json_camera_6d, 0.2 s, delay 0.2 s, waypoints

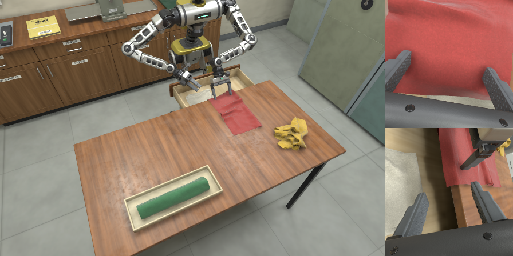R 34 -256 1539, 81 59 9, 24 -18 -95, 60. L 193 -207 1527, 23 93 30, -91 32 -27, 100. Base. Camera 1845, 1 -65 -76
{"right": {"position": [0.034, -0.256, 1.539], "rotation": [0.544, -0.789, 0.285, 0.236, -0.182, -0.955], "gripper": 0.060}, "left": {"position": [0.193, -0.207, 1.527], "rotation": [0.348, 0.206, -0.914, -0.908, 0.317, -0.274], "gripper": 0.100}, "base": [0.000, 0.000, 0.000]}

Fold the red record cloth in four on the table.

{"right": {"position": [0.034, -0.256, 1.538], "rotation": [0.546, -0.790, 0.280, 0.239, -0.174, -0.955], "gripper": 0.060}, "left": {"position": [0.192, -0.206, 1.529], "rotation": [0.346, 0.211, -0.914, -0.910, 0.313, -0.272], "gripper": 0.100}, "base": [0.000, 0.000, 0.000]}
